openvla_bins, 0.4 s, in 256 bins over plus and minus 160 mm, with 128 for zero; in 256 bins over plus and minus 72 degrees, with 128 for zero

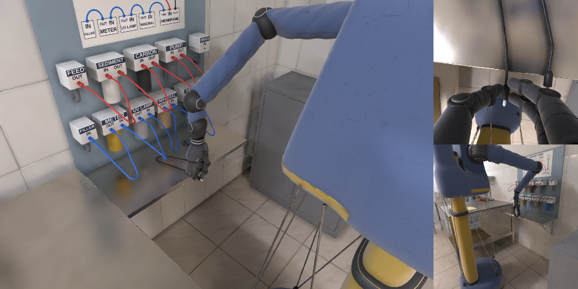R -89 137 1304, -5 82 57, 63 -42 65, 6, tips 0 -15 177, 15 12 178, -15 16 178. Base. Camera 1644, 4 -82 -57

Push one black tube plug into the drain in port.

129 135 133 124 130 125 30 128 117 130 128 140 129 128 137 129 128 128 128
